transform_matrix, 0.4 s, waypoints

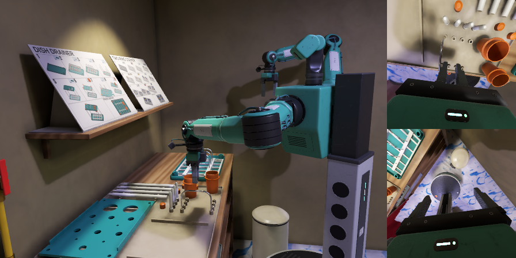R 398 -178 425, 0 0 -100, 0 -100 0, 110. L 261 543 137, 1 0 -100, 61 -80 0, 20. Base. Camera -530 1232 546, 74 -64 -19, -66 -75 -4
right matrix: 1.000 0.001 0.002 0.398 0.001 -1.000 -0.002 -0.178 0.002 0.002 -1.000 0.425; gripper: 0.110
left matrix: 0.796 0.605 0.007 0.261 0.605 -0.796 -0.001 0.543 0.005 0.005 -1.000 0.137; gripper: 0.020
base: 0.000 0.000 0.000

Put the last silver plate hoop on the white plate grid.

right matrix: 1.000 0.001 0.001 0.399 0.001 -1.000 -0.001 -0.178 0.001 0.001 -1.000 0.425
left matrix: 0.796 0.606 0.003 0.239 0.606 -0.796 0.002 0.565 0.004 0.000 -1.000 0.124
